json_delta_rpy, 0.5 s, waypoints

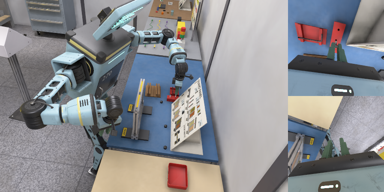R 319 -384 230, -30 0 -95, -47 -87 14, 24. L 459 304 82, 0 0 -100, 32 -95 0, 9. Base. Camera 775 -950 1043, -33 71 -63, 88 46 6

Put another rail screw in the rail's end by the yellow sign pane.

{"right": {"position": {"x": 0.0, "y": 0.0, "z": -0.5}}, "left": {"position": {"x": -95.3, "y": -106.5, "z": 132.7}, "rotation": {"roll": 0.0, "pitch": 0.1, "yaw": 1.0}, "grip": 0.00}, "base": {"forward": -0.1, "left": 0.2, "turn_left": 0.0}}
